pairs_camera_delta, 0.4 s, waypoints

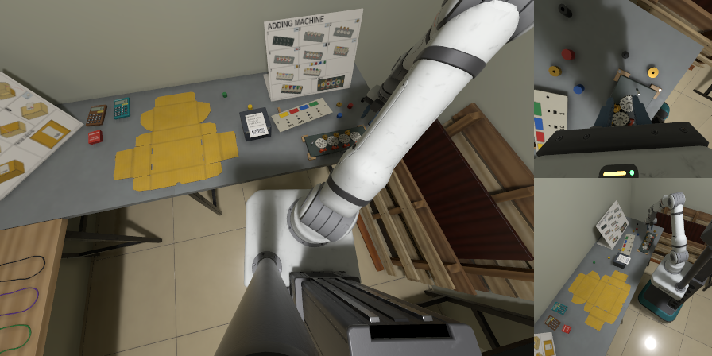R 422 -248 742, -1 37 93, 68 69 -27, 32. Base. Camera 696, 0 -36 -93

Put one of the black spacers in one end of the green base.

position x=+59 y=-28 z=+47 rotation rx=+0.6 ry=-2.4 rz=-7.6 | base forward=+0 left=+0 turn_left=+0.0
